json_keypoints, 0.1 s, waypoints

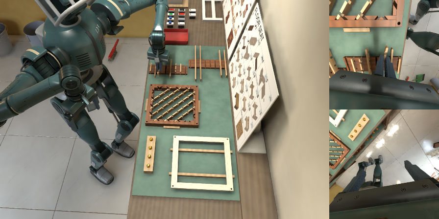R 360 -298 1188, 0 0 -100, 0 -100 0, 110. L 292 274 930, 0 1 -100, -96 -28 0, 5. Base. Camera 972 -673 2057, -35 51 -79, 84 55 -2
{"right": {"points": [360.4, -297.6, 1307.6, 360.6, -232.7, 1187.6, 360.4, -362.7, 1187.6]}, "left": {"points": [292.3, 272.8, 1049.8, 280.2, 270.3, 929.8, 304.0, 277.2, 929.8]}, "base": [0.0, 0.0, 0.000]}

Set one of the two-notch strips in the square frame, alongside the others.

{"right": {"points": [359.9, -297.4, 1307.6, 360.1, -232.3, 1187.6, 359.8, -362.3, 1187.6]}, "left": {"points": [301.0, 255.4, 1049.9, 291.0, 254.4, 929.9, 310.7, 258.3, 929.9]}, "base": [-0.1, -0.3, 0.000]}
